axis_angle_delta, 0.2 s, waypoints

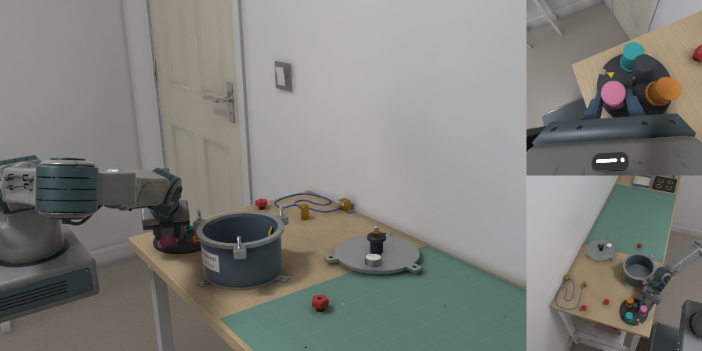R 381 -14 40, 22 61 -77, 94 -34 0, 39. Camera -119 -1379 645, 48 82 -31, 86 -51 -5

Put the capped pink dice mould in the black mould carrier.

position: 0.0 0.1 -0.7; rotation: -0.88 0.47 0.00 0.5; gripper: 3.5
